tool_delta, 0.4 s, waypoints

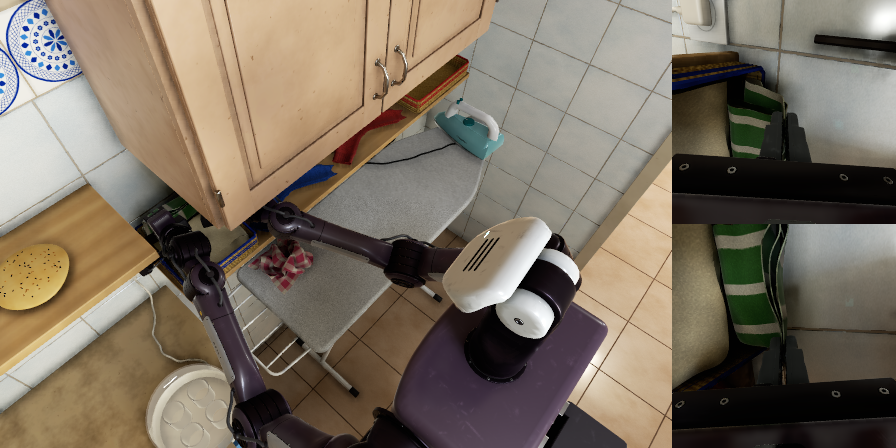R -344 886 740, -74 42 53, -31 -91 28, 4. L -441 886 647, -64 42 64, -31 -91 28, 4. Base. Camera 2140, -1 81 58, 100 2 0

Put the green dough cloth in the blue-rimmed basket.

R498484504517500502496 L501483505517500500496 B500500500
